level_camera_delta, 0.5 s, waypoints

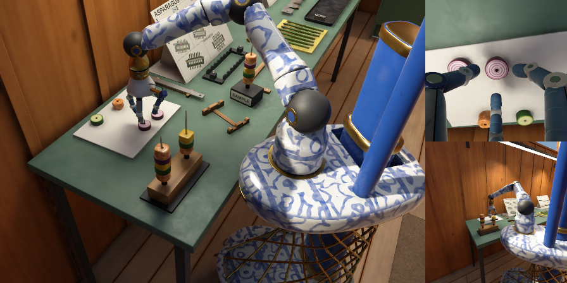R -199 805 1004, 1 100 0, -90 1 -44, 52, tips 0 -34 146, 30 17 146, -29 17 147. Base. Camera 1676, 2 68 74, 100 -3 0

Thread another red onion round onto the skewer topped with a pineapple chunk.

R496522500501500501500t500501500i500500500m500500500 B500500500
